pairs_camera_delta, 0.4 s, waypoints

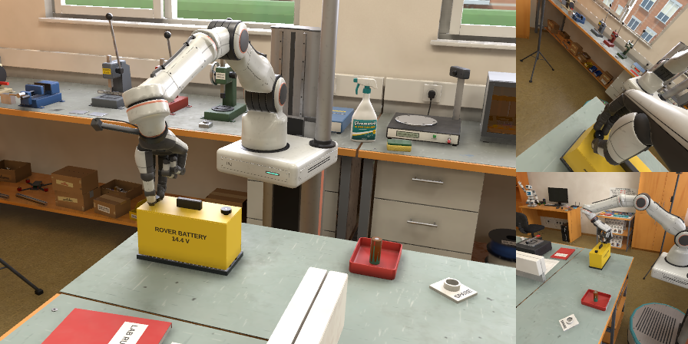R -256 56 1422, -4 94 33, 6 -33 94, 16, tips 22 49 176, 34 85 178, 9 87 178, -14 59 80, -31 59 73. Base. Camera 686, 2 -94 -33

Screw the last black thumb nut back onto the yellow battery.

position x=-1 y=+1 z=+1 rotation rx=-1.4 ry=+42.0 rz=+13.9 grip=-15 thumb thumb_x=-1 thumb_y=+6 thumb_z=-1 index index_x=-1 index_y=-4 index_z=-1 middle middle_x=+0 middle_y=-3 middle_z=-1 ring ring_x=+0 ring_y=+2 ring_z=-1 little little_x=+1 little_y=+0 little_z=+0 | base forward=+0 left=+0 turn_left=+0.0
